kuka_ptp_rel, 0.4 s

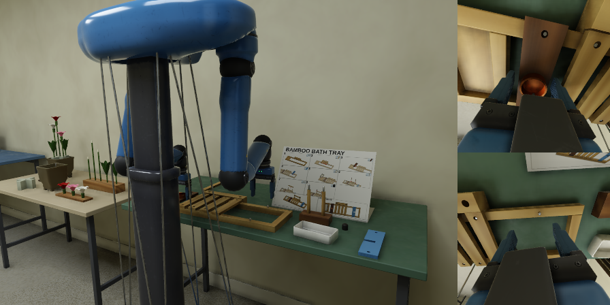R joints -8 -14 123 0 -109 0, 340 -178 891, 0 1 -100, 14 -99 -1, 76. L joints 3 -27 123 0 -95 -2, 270 226 836, 1 0 -100, 2 -100 0, 76. Torso joints 741. Base. Camera -860 -769 1306, 83 53 -17, 53 -85 -2

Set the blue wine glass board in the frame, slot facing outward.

R: PTP_REL {A1 -0.02, A2 0.12, A3 -0.17, A4 0.00, A5 0.00, A6 0.01}
L: PTP_REL {A1 -0.35, A2 3.16, A3 6.83, A4 -0.45, A5 -7.69, A6 7.04}
